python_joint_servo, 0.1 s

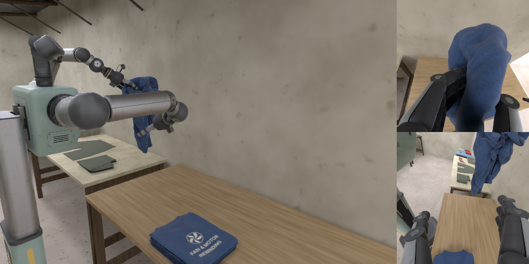R joints 64 111 -61 122 -35 63 131, 373 -322 555, 16 90 -41, 95 -3 31, 126, tips 0 -75 145, 23 74 147, 0 74 147, -23 74 147. L joints 146 38 -101 130 -63 -4 -85, 517 45 692, 75 -33 -57, -21 -94 27, 12, tips 0 31 144, 23 3 145, 0 2 145, -23 5 143. Torso joints 926. Base. Camera -274 -1211 804, 71 67 -24, 69 -73 1
right.servo_j([1.118, 1.929, -1.071, 2.121, -0.616, 1.101, 2.285])
right.gripper.move(0.126)
right.move_thumb(0.000, -0.075, 0.145)
right.move_index(0.023, 0.074, 0.147)
right.move_middle(0.000, 0.074, 0.147)
right.move_ring(-0.023, 0.074, 0.147)
left.servo_j([2.550, 0.667, -1.754, 2.274, -1.093, -0.069, -1.476])
left.gripper.move(0.012)
left.move_thumb(0.000, 0.031, 0.144)
left.move_index(0.023, 0.003, 0.145)
left.move_middle(0.000, 0.002, 0.145)
left.move_ring(-0.023, 0.005, 0.143)
torso.move(0.926)
base.move(0.000, 0.000, 0.000)

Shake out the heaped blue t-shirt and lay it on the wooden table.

right.servo_j([1.220, 1.980, -1.249, 2.158, -0.472, 1.072, 2.422])
left.servo_j([2.572, 0.743, -1.749, 2.264, -1.026, -0.057, -1.658])
left.gripper.move(0.000)
left.move_thumb(0.000, 0.001, 0.132)
left.move_index(0.023, 0.017, 0.137)
left.move_middle(0.000, 0.017, 0.137)
left.move_ring(-0.023, 0.016, 0.137)
